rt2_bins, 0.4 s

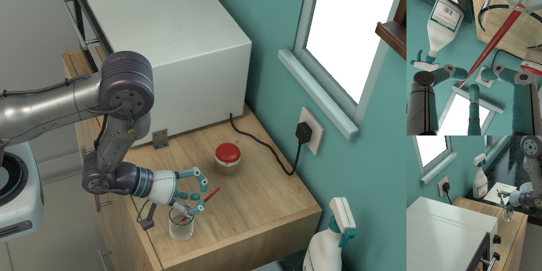R 452 -127 118, 86 -28 -43, 32 95 3, 21, tips 0 -17 111, 15 9 111, -15 9 111. Camera 135 -741 1030, 31 62 -72, 91 -41 4

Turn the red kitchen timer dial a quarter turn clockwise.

0 129 128 132 128 128 128 198 128 124 128 130 130 128 125 130 128
